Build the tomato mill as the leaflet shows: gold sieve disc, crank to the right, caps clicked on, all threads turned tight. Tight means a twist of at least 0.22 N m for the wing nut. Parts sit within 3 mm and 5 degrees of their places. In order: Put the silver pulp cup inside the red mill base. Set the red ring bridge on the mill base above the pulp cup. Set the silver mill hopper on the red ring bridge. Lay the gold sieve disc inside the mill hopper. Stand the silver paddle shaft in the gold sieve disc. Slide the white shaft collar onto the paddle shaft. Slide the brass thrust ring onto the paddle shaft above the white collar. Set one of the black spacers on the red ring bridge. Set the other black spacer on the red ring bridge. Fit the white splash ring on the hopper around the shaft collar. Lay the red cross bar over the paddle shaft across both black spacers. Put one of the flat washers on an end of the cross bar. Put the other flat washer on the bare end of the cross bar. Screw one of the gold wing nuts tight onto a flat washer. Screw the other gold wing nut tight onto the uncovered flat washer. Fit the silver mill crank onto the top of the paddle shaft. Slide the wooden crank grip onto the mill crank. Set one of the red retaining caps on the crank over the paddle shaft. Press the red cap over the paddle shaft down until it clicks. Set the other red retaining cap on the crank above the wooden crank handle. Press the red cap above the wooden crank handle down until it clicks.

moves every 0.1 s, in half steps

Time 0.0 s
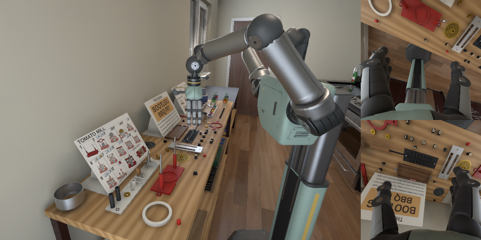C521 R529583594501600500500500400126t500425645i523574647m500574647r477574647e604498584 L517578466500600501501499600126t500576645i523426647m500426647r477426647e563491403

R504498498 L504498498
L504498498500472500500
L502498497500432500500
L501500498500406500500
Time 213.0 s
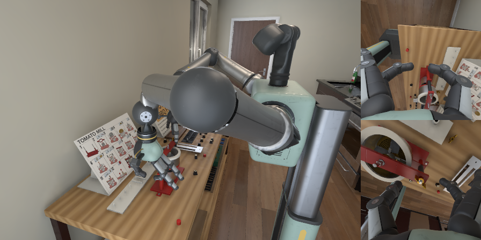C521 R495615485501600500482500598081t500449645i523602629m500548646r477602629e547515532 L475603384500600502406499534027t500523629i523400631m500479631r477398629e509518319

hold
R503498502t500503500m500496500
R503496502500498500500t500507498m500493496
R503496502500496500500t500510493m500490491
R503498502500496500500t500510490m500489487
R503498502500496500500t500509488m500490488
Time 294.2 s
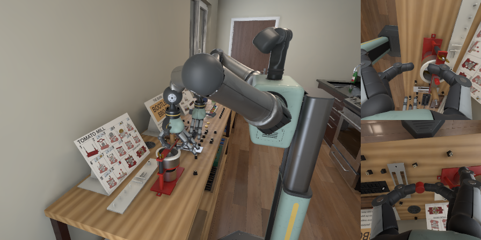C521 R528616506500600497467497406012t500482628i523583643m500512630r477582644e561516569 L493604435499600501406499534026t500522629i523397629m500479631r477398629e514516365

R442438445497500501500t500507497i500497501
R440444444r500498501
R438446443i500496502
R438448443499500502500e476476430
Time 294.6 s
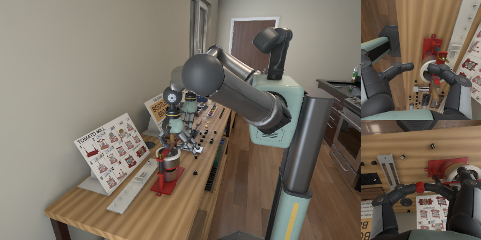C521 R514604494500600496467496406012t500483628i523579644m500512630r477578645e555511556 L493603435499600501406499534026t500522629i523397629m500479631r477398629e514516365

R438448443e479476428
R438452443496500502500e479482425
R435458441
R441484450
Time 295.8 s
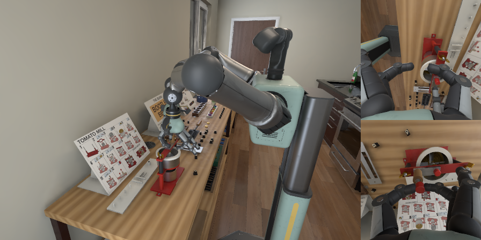C521 R492603475498600494467494406012t500483628i523578645m500512630r477578645e545513533 L494603435499600501406499534026t500522629i523397629m500479631r477398629e514515365

hold
hold
R506498506 L502498504
hold
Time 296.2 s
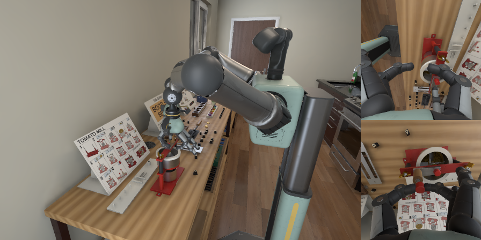C521 R492603475498600494467494406012t500483628i523578645m500512630r477578645e545513533 L493604435499600501406499534026t500522629i523397629m500479631r477398629e514515365

R505498503 L505498503
hold
hold
R503500502
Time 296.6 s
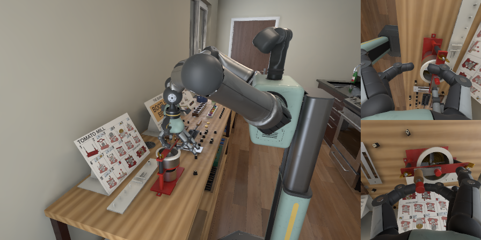C521 R492603475498600494467494406012t500483628i523578645m500512630r477578645e545513533 L494604435499600501406499534026t500522629i523397629m500479631r477398629e514515365

R505502503501500503500
R506506501
R506508501
R503508502
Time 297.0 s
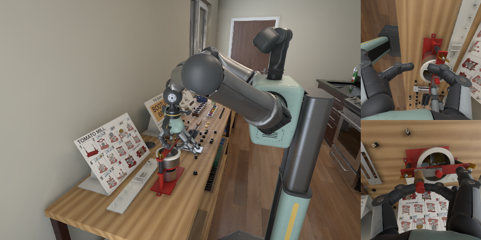C521 R492605475497600494467494406012t500483628i523578645m500512630r477578645e544514534 L494604435499600501406499534026t500522629i523397629m500479631r477398629e514515365

R503508502
R503506502
hold
hold
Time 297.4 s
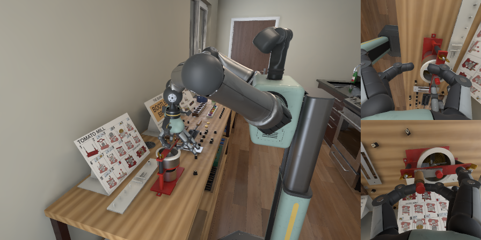C521 R492605475497600494467494406011t500483627i523578645m500512630r477578645e544514534 L494604435499600501406499534026t500522629i523397629m500479631r477398629e514515365

R502496501
R502488501 L502498501
R503490502
hold
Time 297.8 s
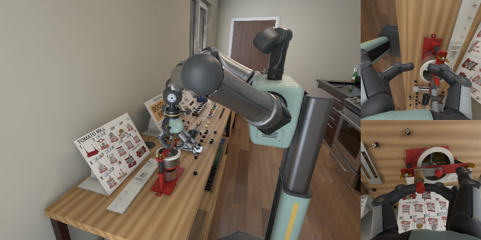C521 R492604475497600494467494406011t500483628i523578645m500512630r477578645e545514534 L493604435499600501406499534026t500522629i523397629m500479631r477398629e514515365

hold
hold
R503498502495500497500
R504500505490500497500
R503504506
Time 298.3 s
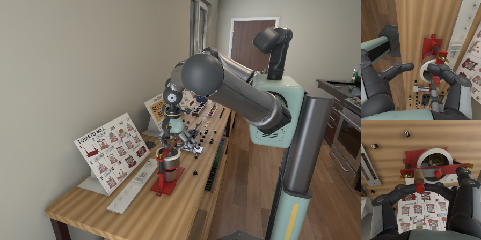C521 R493604475499600491467491406012t500483628i523578645m500512630r477578645e545515536 L493604435499600501406499534026t500522629i523397629m500479631r477398629e514515365

R502506504t500506498m500488493
R503506499
R503506499
R504504500
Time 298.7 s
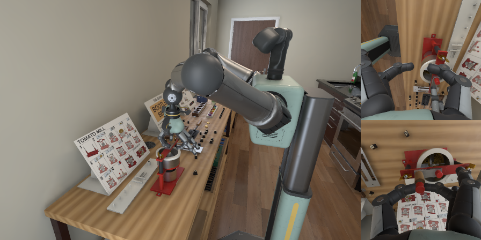C521 R492606476499600490467490406012t500483628i523578645m500512630r477578645e544516537 L493604435499600501406499534026t500522629i523397629m500479631r477398629e514515365

hold
hold
hold
hold
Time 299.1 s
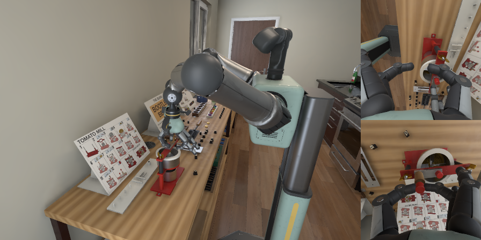C521 R492606476499600490467490406012t500483628i523578645m500512630r477578645e544516537 L493604435499600501406499534026t500522629i523397629m500479631r477398629e514515365

hold
R504498500
hold
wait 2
R502502501
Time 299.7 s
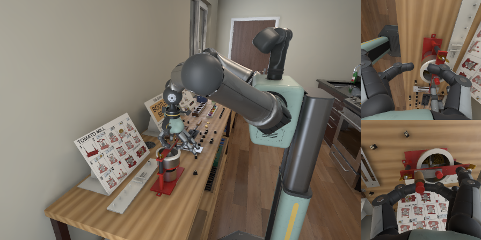C521 R493606476499600490467490406012t500483628i523578645m500512630r477578645e544516537 L493604435499600501406499534026t500522629i523397629m500479631r477398629e514515365

R502508501e498500492
R502506501
hold
hold
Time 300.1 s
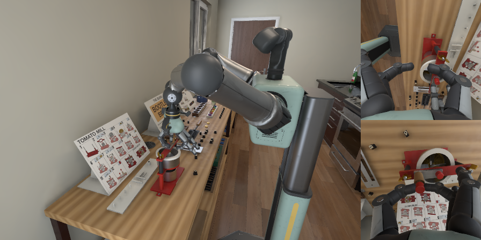C521 R492607476499600490467490406012t500483628i523578645m500512630r477578645e544515536 L493604435499600501406499534026t500522629i523397629m500479631r477398629e514515365

Rt500503499m500494497 L489486491e510486499
R503496502t500500499m500499500 L474474478e519474495
Rt500499500m500501500 L464466470e518480492
L461462468e514490492
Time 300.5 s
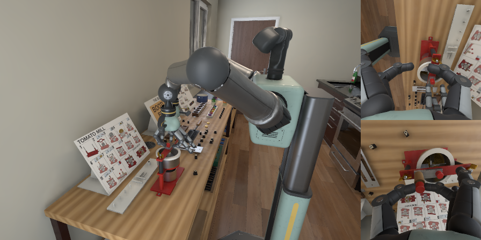C521 R492607476499600490467490406014t500482628i523578645m500513631r477578645e544515536 L488599431499600501406499534026t500522629i523397629m500479631r477398629e517512364

Rt500499500m500500499 L457460466e510492494
R502494501t500499500m500501500 L456462468e513482501
R503482502503500499500t500495500i500502499m500505499r500502499 L465468473e514474508
R504470498508500498500t500493501i500513493m500508500r500513493 L476474482e509480508
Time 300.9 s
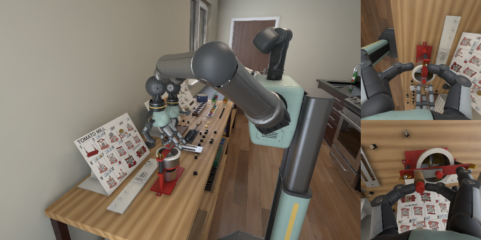C521 R492605476499600491467491406018t500480628i523578645m500515630r477578645e545514536 L478591424500600501406499534026t500522629i523397629m500479631r477398629e521508363

R501472487513500498500t500495500i500516491m500506500r500514492 L490484490
R495486476513500498500t500499500i500515491r500514492
R492500477t500501500i500512491r500513491
R495510485504500500500i500509492r500510492
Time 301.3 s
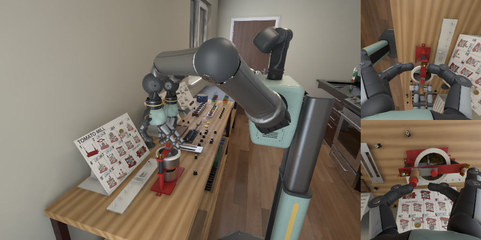C521 R491602471500600499467499406027t500476628i523595635m500521630r477596635e544512524 L477590422499600501406499534026t500522629i523397629m500479631r477398629e522507363

R499516497i500507494
R503518502r500504496
R505522503
R503530499500500500500t500499503r500504496
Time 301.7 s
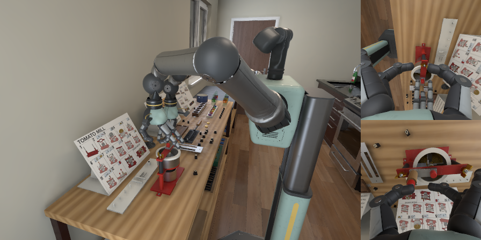C521 R491604471500600500467500406024t500479625i523602629m500521630r477598633e543513523 L477589423499600500406499534026t500522629i523397629m500479631r477398629e521507363

R501534498 L500500500
R501538498
R500538496t500496508
R500532496t500495510
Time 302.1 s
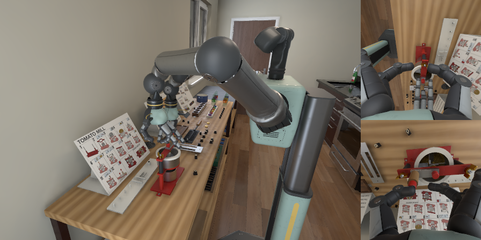C521 R491606472500600502466502406023t500481621i523602629m500521630r477598633e543514522 L477589423499600500406499534026t500522629i523397629m500479631r477398629e521507363

R500516493t500494512r500504496
R499502490t500493513
R500502493t500493512
Rt500494511
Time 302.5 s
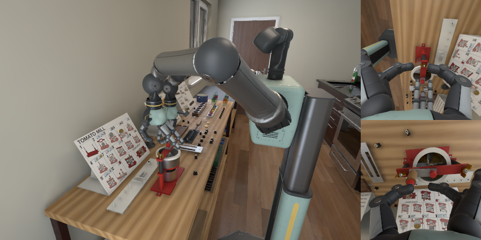C521 R490604470501600502466502406027t500477628i523602629m500521630r477598633e543514521 L477590422499600500406499534026t500522629i523397629m500479631r477398629e521507363

Rt500495509r500504496
hold
hold
hold
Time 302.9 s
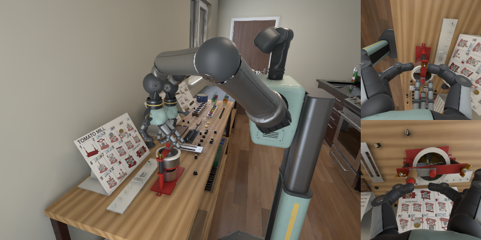C521 R490603470500600501466501406026t500478631i523602629m500521630r477597634e543513521 L477590422499600500406499534026t500522629i523397629m500479631r477398629e521507363

Rt500494505r500504496 L499500502
L499500502
hold
hold
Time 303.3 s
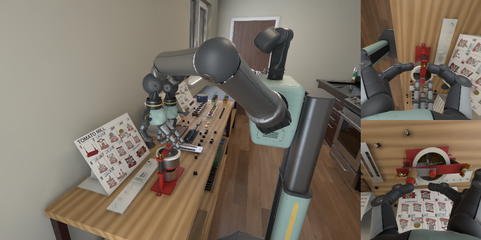C521 R490603470500600501466501406026t500477631i523602629m500521630r477597634e543513521 L477590422499600501406499534026t500522629i523397629m500479631r477398629e521507364

R502504497t500494504m500501500r500504497
R501492494
R504486505
R511486520t500497500r500504496
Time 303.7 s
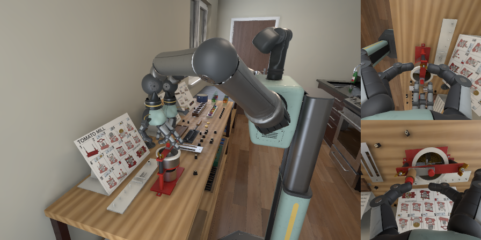C521 R490601470501600501467501406032t500472634i523602629m500522630r477600632e544512521 L476590422499600501406499534026t500522629i523397629m500479631r477398629e521507364

R516492532t500502496
R516500532t500504495r500504497
R511504520r500503498
R505502507r500503497
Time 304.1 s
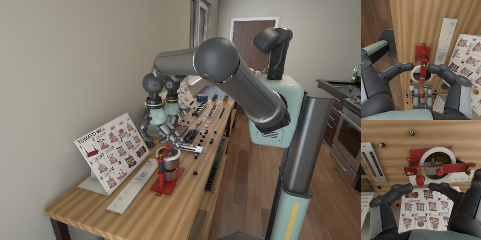C521 R492601476500600500467500406029t500475630i523602629m500522630r477602630e545512528 L477590423499600500406499534026t500522629i523397629m500479631r477398629e521507363

hold
Rr500502498
R505498503500498500500t500501500m500499501r500502498
R511490509500490500500t500501499m500498499
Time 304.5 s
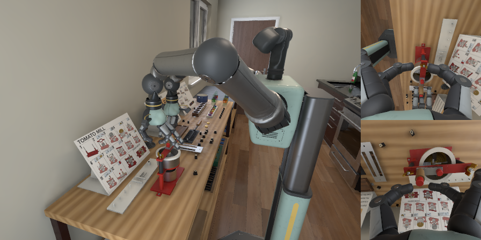C521 R492601476501600500468500405028t500476629i523602629m500522631r477600631e545512528 L476590422499600501406499534026t500522629i523397629m500479631r477398629e521507363

R516482516500482500500t500504498i500497503m500494498r500500499e514480508
R522482522500472500500t500501500i500501500m500499500r500503497
R525486524500466500500m500501501
R525490524500464500500i500501499r500504496
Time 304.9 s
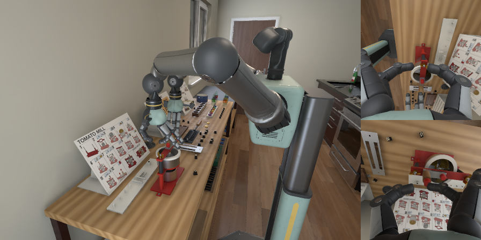C521 R497598480500600500490500401025t500478629i523602630m500520630r477599633e548507532 L476590422499600500406499534026t500522629i523397629m500479631r477398629e521507363

R524492523500462500500
R525492524500462500500r500504496
R525492524500464500500r500504496
R525492524500464500500
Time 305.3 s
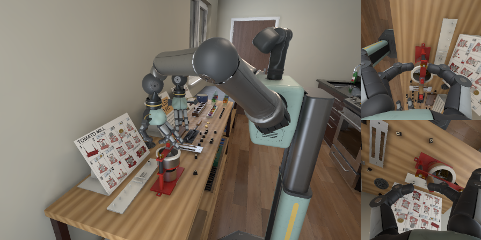C521 R501596485500600500519500402026t500477629i523601630m500521630r477598633e552503538 L476590422499600501406499534026t500522629i523397629m500479631r477398629e521507363

R525492524500462500500
R525490524500462500500r500504496e522482515
R525490524501464498500
R525490524501464498500
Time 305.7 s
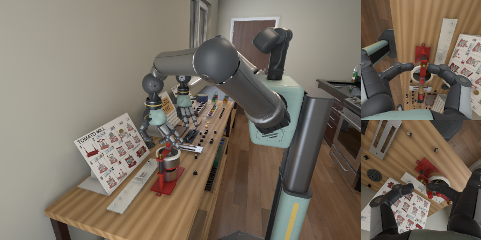C521 R506595490501600501546500411026t500477629i523601630m500521630r477598633e557500542 L476590422499600501406499534026t500522629i523397629m500479631r477398629e521507363

R525492524500464500500
R525492524500462500500r500504496
R525492524500464500500
R524492523500466500500
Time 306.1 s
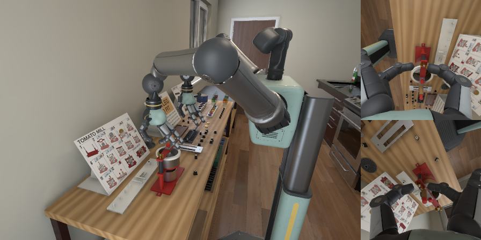C521 R511593495500600500569500427026t500477629i523601630m500521630r477598634e562497547 L476590423499600501406499534026t500522629i523397629m500479631r477398629e521507363

R522492522500468500500
R515494513500480500500r500504496
hold
hold
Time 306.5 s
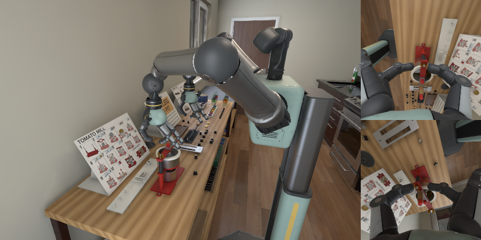C521 R513592498500600500577500436026t500477629i523601630m500521630r477597634e565495550 L476590423499600500406499534026t500522629i523397629m500479631r477398629e521507363

R503500499
Rr500504497
hold
hold
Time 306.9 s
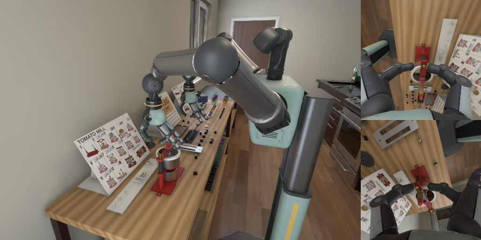C521 R513592497500600500577500436026t500477629i523601630m500521630r477599632e565495549 L476590422499600501406499534026t500522629i523397629m500479631r477398629e521507363

Rr500504496
hold
Rr500504497
Rr500503498
Rr500503497
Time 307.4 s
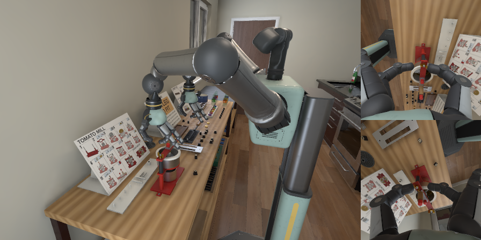C521 R513592497500600500577500436026t500477629i523601630m500521630r477602630e565495549 L476590422499600500406499534026t500522629i523397629m500479631r477398629e521507363

hold
Rr500502498
hold
hold
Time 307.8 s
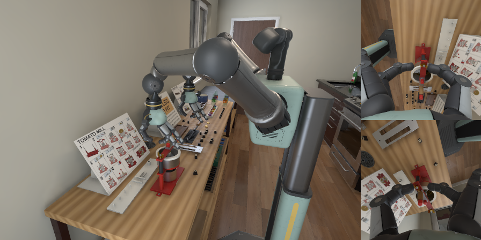C521 R513592497500600500577500436026t500477629i523601630m500521630r477601631e565495549 L476590422499600500406499534026t500522629i523397629m500479631r477398629e521507363

hold
hold
hold
hold
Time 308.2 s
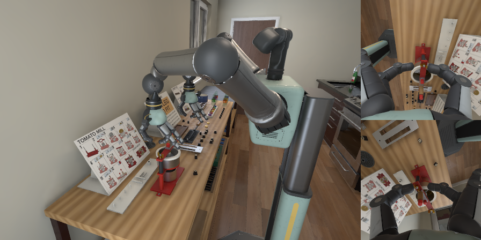C521 R513592497500600500577500436026t500477629i523601630m500521630r477601631e565495549 L476590422499600500406499534026t500522629i523397629m500479631r477398629e521507363

done
